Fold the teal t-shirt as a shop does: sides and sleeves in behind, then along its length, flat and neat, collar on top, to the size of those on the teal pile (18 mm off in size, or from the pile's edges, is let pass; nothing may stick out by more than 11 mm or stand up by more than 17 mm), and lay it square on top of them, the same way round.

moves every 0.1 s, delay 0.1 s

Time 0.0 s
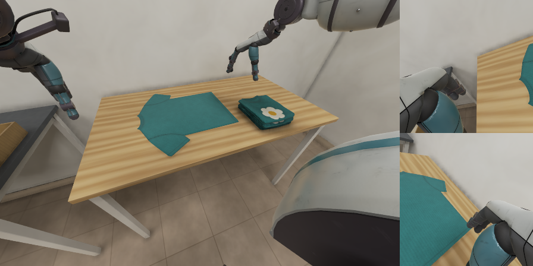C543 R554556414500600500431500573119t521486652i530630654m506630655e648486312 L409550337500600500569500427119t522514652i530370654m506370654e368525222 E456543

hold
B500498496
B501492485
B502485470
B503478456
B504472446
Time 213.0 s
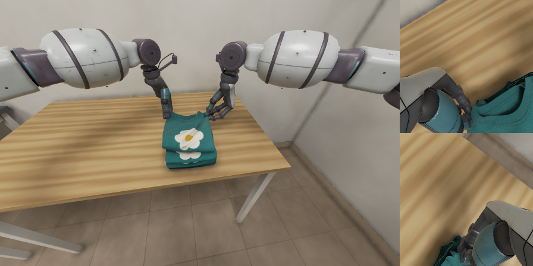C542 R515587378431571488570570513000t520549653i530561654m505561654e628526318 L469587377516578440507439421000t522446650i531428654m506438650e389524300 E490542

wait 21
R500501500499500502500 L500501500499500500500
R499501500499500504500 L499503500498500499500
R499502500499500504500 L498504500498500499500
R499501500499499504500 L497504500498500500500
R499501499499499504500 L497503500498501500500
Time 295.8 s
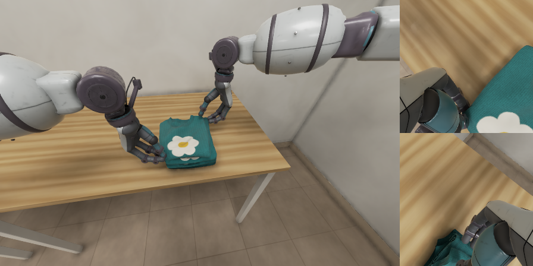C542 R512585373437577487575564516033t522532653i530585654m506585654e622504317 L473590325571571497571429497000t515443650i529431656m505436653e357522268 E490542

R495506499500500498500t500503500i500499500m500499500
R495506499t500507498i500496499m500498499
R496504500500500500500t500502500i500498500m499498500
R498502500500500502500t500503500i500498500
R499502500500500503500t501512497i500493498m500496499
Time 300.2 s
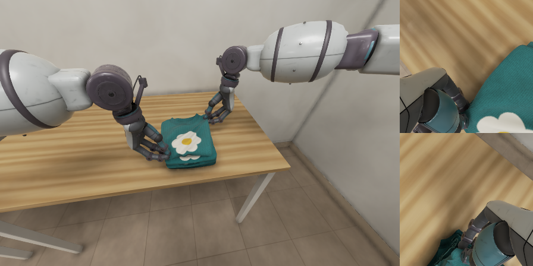C542 R514589376426566485565575514000t520552651i532567654m505567654e628511315 L476590327571571497571429497000t515443650i529431656m505436653e359521271 E490542

hold
hold
R500500500
hold
hold
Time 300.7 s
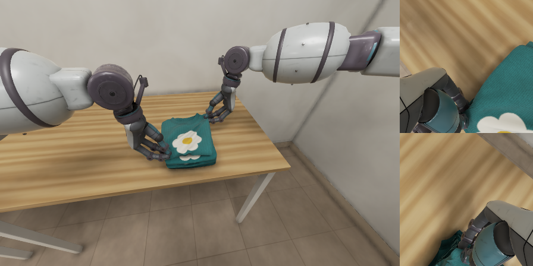C542 R514589376425565485563576514000t520552651i532567654m506568654e629512315 L477589327571571497571429497000t515443650i529431656m505436653e360520272 E490542

hold
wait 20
R502500500t505528488i497481492 L500501501
Rt504520492i497486494m500493497 L499501502
R502500501t502504498i498497498m500500499 L499501503
R501499501t502495501i499502500m500502500
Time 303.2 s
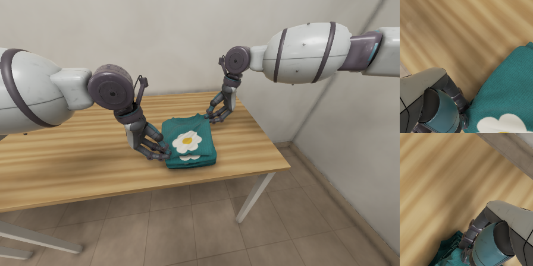C542 R515589376425565485563576514000t519551651i530568654m506568654e629512315 L476590328571571497571429497000t515443650i529431656m505436653e360520272 E490542

R501499500t502490502i500506501m500506501
R501499500t502492502i500504501m500504501
R502499500t501492501i500506500m500505500
R502498500t500498500i500501500m500501500 L500500501
Rt500497500i500504500m500504500
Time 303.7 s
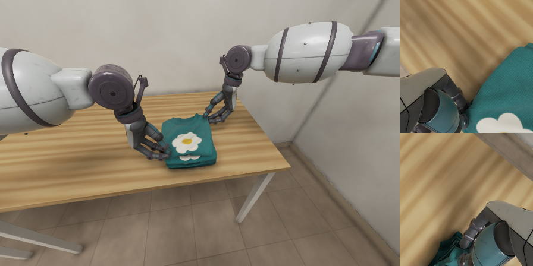C542 R515588376425565485564576514013t522541653i530574654m506574655e630512314 L476590328571571497571429497000t515443650i529431656m505436653e360520272 E490542

R501499500t500499500i500501500m500502500
R504499501t500496500i500504500m500504500
R506498501t500499500i500501500m500501500
R507498501t500497500i500503500m500503500
R508498502t500499500i500501500m500501500
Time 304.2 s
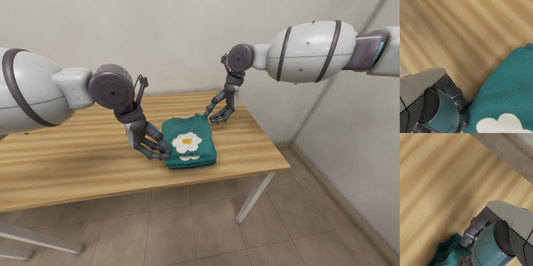C542 R517587377426565485564576514019t521538653i530578655m506578655e631512314 L476590328571571497571429497000t515443650i529431656m505436653e360520272 E490542

R508498502t500498500i500502500m500502500
R507498501e504496496
Re502498498
R501499500t500499500
hold
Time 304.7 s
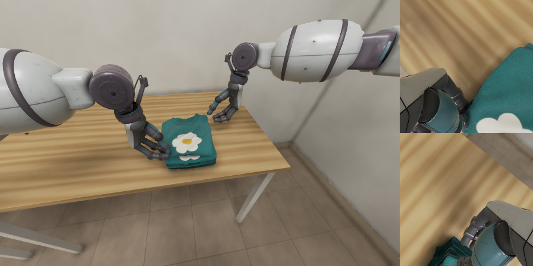C542 R521587377425565485563576514023t521536653i530580655m506580655e633512312 L476590328571571497571429497000t515443650i529431656m505436653e360520272 E490542

hold
hold
hold
R500491495500499499500t500503500i500497500m500496500
R499483489500498498500i500498500m500499500
R497480485501498498500t501513497i500492498m500496498
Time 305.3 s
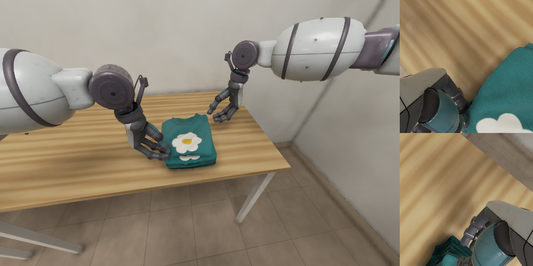C542 R520583375427566484564575515019t521538653i530578655m506578655e633511311 L476590328571571497571429497000t515443650i529431656m505436653e360520272 E490542

R495482484501498498500t500502500i500498500m500497500e500487496
R494485483500497497500t500505498i500497499m500497499
R492487482500497497500t501512496i500492497m500495498
R490490480500498498500t500499500i500501500m499500500
R489491479500498498500t500503500i500498500m500499500
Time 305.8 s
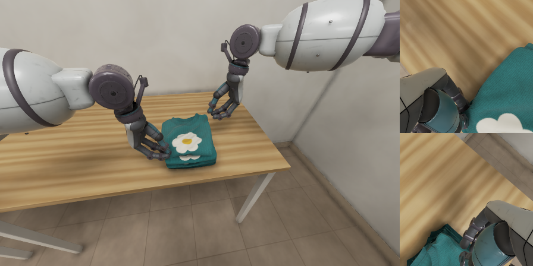C542 R517575365430569482567572518001t522550650i530570652m506573653e633505310 L476590328571571497571429497000t515443650i529431656m505436653e360520272 E490542

R487493477501497497500t501507498i499495499m500497500
R485495476501497497500t500494502i500504501m500501501e492488502
R483499475500497497500i500506502
R481500473500498498500t499490503
R479502472500498498500i500501501 L500501500
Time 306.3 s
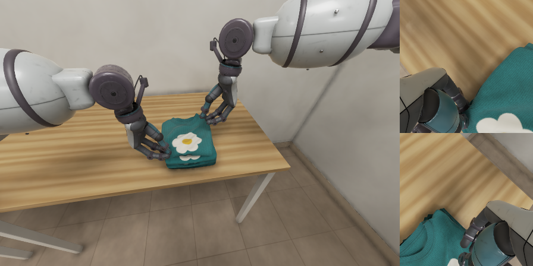C542 R509573352435573480569568522012t522542653i530575654m506574654e629500311 L476590328571571497571429497000t515443650i529431656m505436653e360521272 E490542

R479504471501497497500m500501500
R477507469501497497500e481488508
R474508467500498498500
R472510465500498498500
R474511467500497498500
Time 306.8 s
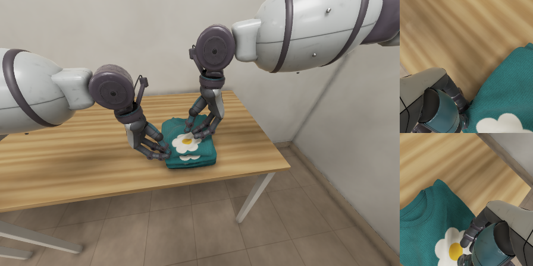C542 R495577334439576478572565526014t521541653i530575655m506575654e618495316 L476590328571571497571429497000t515443650i529431656m505436653e360520272 E490542

R484508480
R494503494
R500500500500500500500
hold
hold
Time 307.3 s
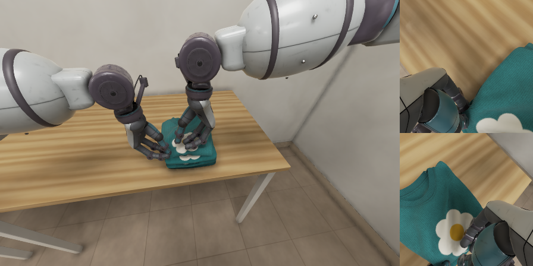C542 R491579329440577478572564528014t521541653i530575655m506575654e613494319 L476590328571571497571429497000t515443650i529431656m505436653e360520272 E490542

R500500500
R500501500
R499505501500501499500 L500500500
R498509502501502498500
R496511503501502498500e490497504
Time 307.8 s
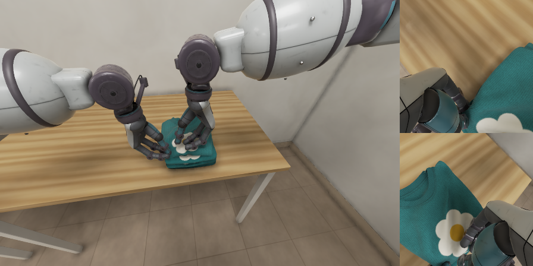C542 R491581329441578479573563527014t521541653i530575655m506575654e611495320 L476590328571571497571429497000t515443650i529431656m505436653e360520272 E490542

R497510502501502498500
R500508502
R503508501
R505507501500501500500
R506506501
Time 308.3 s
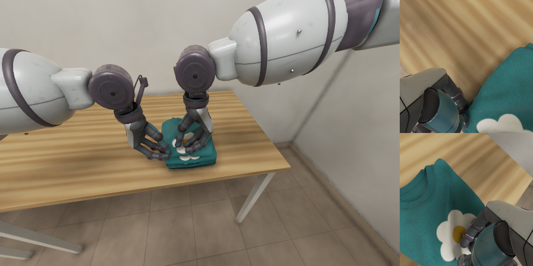C542 R491585330442579481575561526014t521541653i530575655m506575654e610495321 L476590328571571497571429497000t515443650i529431656m505436653e360520272 E490542

R507504501
R509502501
R511501501
R512501501i500501500
R512500502
